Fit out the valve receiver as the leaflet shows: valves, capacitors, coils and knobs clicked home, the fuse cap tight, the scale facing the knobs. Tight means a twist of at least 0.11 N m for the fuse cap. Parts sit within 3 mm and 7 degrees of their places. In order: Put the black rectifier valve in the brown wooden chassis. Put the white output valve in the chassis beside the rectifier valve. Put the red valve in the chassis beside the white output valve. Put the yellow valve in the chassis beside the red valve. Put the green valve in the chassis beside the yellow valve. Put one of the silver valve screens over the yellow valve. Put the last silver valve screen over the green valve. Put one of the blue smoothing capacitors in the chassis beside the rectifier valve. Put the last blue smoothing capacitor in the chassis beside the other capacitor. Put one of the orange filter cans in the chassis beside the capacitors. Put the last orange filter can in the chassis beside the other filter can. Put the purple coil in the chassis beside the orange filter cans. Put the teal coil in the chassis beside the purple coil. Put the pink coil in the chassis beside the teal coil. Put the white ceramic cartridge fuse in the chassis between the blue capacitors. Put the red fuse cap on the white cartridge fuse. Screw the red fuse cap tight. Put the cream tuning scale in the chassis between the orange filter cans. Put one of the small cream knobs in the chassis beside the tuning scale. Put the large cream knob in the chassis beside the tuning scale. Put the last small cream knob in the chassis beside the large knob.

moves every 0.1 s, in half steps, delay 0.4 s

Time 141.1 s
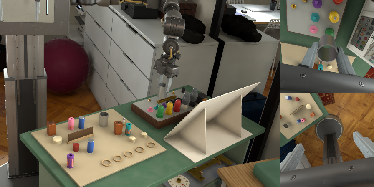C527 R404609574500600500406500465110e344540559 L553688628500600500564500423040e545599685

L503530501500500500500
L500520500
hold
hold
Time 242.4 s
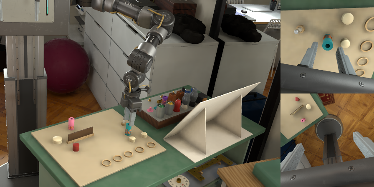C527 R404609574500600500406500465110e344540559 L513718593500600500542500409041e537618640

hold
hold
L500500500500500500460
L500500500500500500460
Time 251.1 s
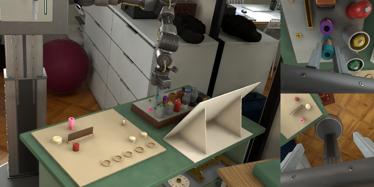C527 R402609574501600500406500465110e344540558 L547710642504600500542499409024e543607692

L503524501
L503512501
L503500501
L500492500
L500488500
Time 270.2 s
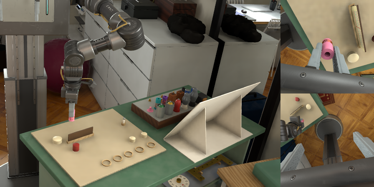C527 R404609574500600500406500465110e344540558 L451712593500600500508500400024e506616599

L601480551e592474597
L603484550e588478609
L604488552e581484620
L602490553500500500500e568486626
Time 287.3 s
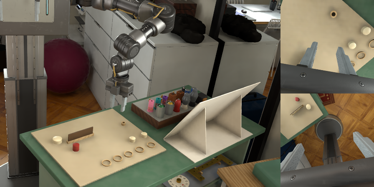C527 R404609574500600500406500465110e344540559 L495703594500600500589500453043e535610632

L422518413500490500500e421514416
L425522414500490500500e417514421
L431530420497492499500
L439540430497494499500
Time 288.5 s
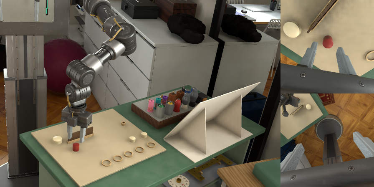C527 R404609574500600500406500465110e344540559 L462720556500600500594500465043e498624596

hold
L500508500
L500520500
L500532500
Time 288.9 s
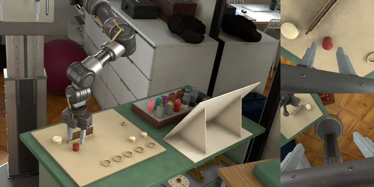C527 R404609574500600500406500465110e344540559 L461721556500600500594500465043e498624596

L500538500
L499534498
L500522500
hold
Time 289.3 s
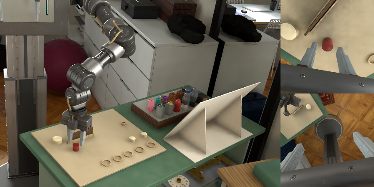C527 R404609574500600500406500465110e344540559 L462725556500600500594500465043e497626596

L500502500
hold
L500500500500500500460
L500500500500500500460
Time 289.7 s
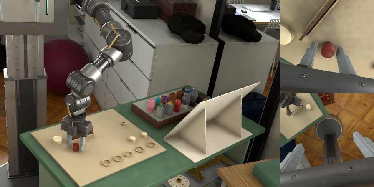C527 R404609574500600500406500465110e344540559 L461730556500600500594500465043e496630596

L500500500500500500460
L500500500500500500465
hold
hold
L500496500
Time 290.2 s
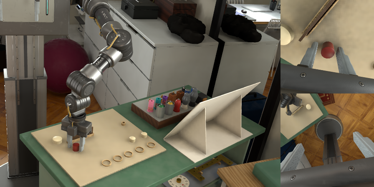C527 R404609574500600500406500465110e344540559 L461730556500600500594500465028e495630596

L500490500
L500480500
L500470500e509474497
L500462500
L500458500
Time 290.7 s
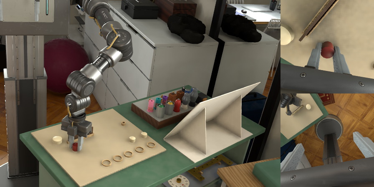C527 R404609574500600500406500465110e344540559 L462729556500600500594500465025e496629596

L498464501
L498474501
L501486502
hold
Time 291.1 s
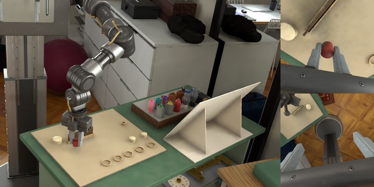C527 R404609574500600500406500465110e344540559 L462722556500600500594500465025e498624596

hold
hold
L501488502
L507476508500498500500
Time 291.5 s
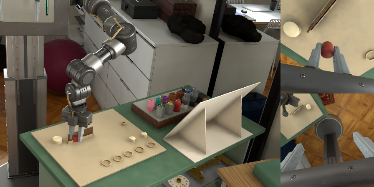C527 R404609574500600500406500465110e344540559 L462719556500600500594500465025e499622596

L525462527500494500500
L541456549500488500500
L560458568500480500500e578460553
L569466581501472502500e581452560
L574472588503468501500
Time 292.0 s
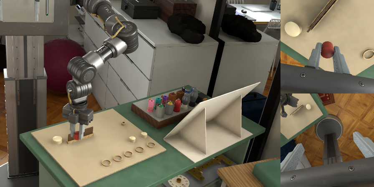C527 R404609574500600500406500465110e344540559 L463714558500600500594500467025e502620597

L575478590503466501500
L576482590502466499500
L578486589500468500500
L578488589500468500500
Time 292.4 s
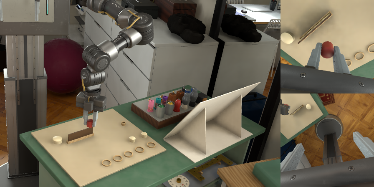C527 R404609574500600500406500465110e344540558 L477707573500600499599500484025e519612609

L576490590500468500500e557484605
L577492591502466499500
L577492591502466499500
L576494590500466500500
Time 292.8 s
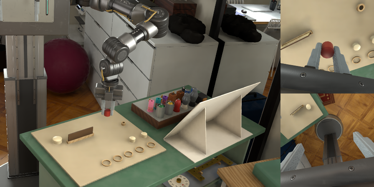C527 R404609574500600500406500465110e344540558 L493704591500600499600500507025e533610629

L576494590500468500500
L576496590500468500500
L576496590500466500500
L577496591500466500500
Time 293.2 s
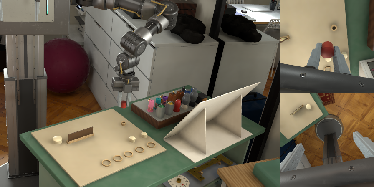C527 R404609574500600500406500465110e344540558 L509702609500600500595500531025e543608653

L576496590500466500500
L576498590502466499500
L576498588502468499500
L578500589500468500500
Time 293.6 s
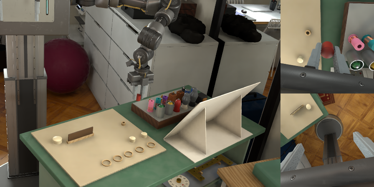C527 R404609574500600500406500465110e344540558 L525701627500600499585500552025e545606679

L578500589500466500500
L576500590500466500500
L576498590502468499500
L576498590501468497500e475496556
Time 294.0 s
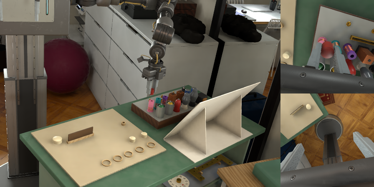C527 R404609574500600500406500465110e344540558 L541701645500600500571500571025e542604700

L576498590499466498500e479500548
L576500588500466500500e483500536
L576500590500466500500e489498523
L576502588502468499500e493500511
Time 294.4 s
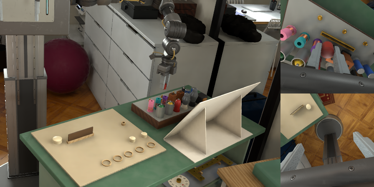C527 R404609574500600500406500465110e344540559 L557701664500600500552500585025e537602713

L575502586501468497500
L565508575501474497500
L551516560501482497500
L532528537
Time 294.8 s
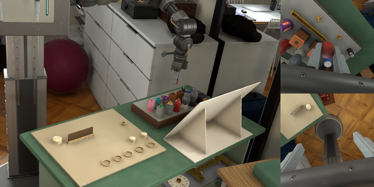C527 R404609574500600500406500465110e344540559 L573701682499600500531501595025e535602718

L517536519
L506532506500500500500
L500524500
L498512501
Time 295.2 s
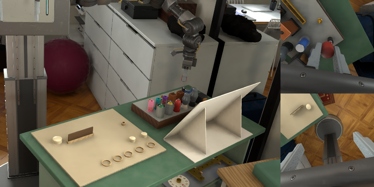C527 R404609574500600500406500465110e344540559 L584705694500600500518500598025e536602716

L498504501
hold
hold
hold
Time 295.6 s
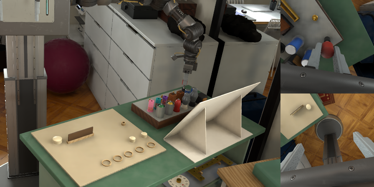C527 R404609574500600500406500465110e344540559 L585710695500600500518500598025e537604713

hold
hold
L499500498
hold
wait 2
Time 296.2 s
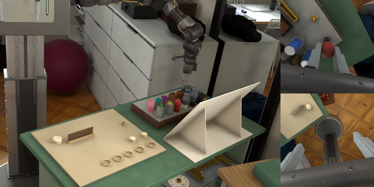C527 R404609574500600500406500465110e344540559 L585710695500600500518500598025e537604713

L500502500
L500504500
L500510500
L500516500
L500518500
L499516498
L500512500
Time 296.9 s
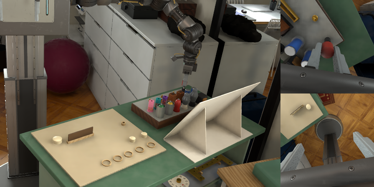C527 R404609574500600500406500465110e344540559 L585711695500600500518500598025e538604712

L498510501
hold
L498504501
hold
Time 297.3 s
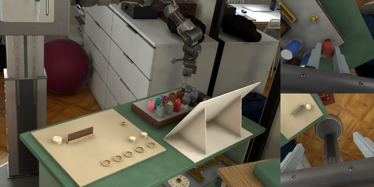C527 R404609574500600500406500465110e344540559 L585715694500600500518500598025e539605710

hold
L500500500
L500496500
L500492500
L498490501
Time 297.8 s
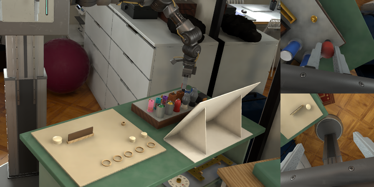C527 R404609574500600500406500465110e344540559 L585715694500600500518500598025e539605709

hold
hold
hold
hold
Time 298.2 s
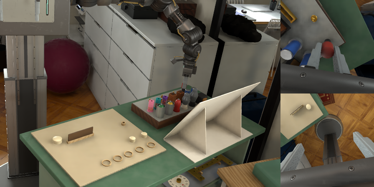C527 R404609574500600500406500465110e344540559 L585714695500600500518500598025e538605710

L500488500
L500480500
L498490501
L498508501
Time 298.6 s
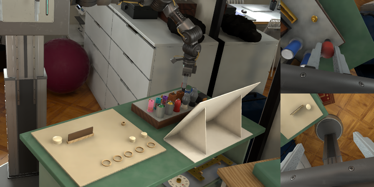C527 R404609574500600500406500465110e344540559 L585714694500600500518500598025e538604710

L500516500
L502516499
L502514499
L500510500
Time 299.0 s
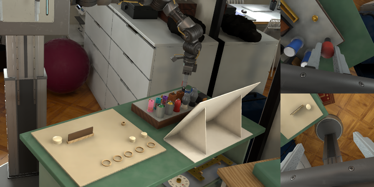C527 R404609574500600500406500465110e344540559 L585712695500600500518500598025e538604711

L498504501
hold
hold
hold
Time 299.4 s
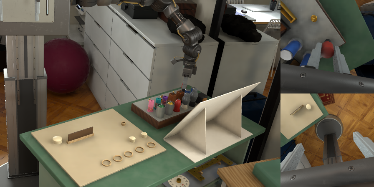C527 R404609574500600500406500465110e344540559 L585715694500600500518500598025e539605709

L498500501
L498496501
L498492501
L498490501
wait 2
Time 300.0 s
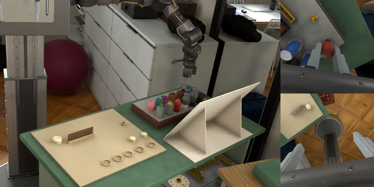C527 R404609574500600500406500465110e344540559 L585715694500600500518500598025e539605709

hold
hold
L500488500
L500480500
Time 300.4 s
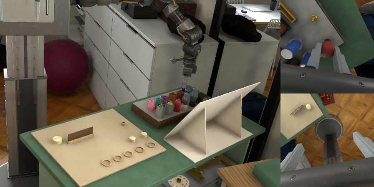C527 R404609574500600500406500465110e344540559 L585714695500600500518500598025e538604710

L500490500
L498508501
L500516500
L500516500
L502514499
